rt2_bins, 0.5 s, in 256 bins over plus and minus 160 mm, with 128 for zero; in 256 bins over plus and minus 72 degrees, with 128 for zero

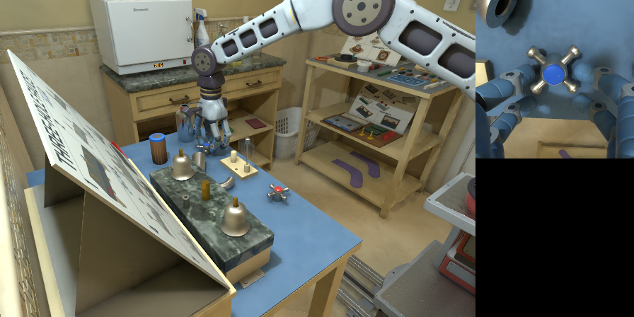R 632 -646 27, 0 0 -100, 9 -100 0, 38, tips 18 -27 146, 18 27 147, -18 27 147, -18 -27 147. Base. Camera 1054 41 467, -52 -68 -52, -81 59 3

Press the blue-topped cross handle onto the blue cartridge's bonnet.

0 128 128 128 128 128 128 235 128 140 129 128 116 128 128 119 128 128 137 128 128 128 128
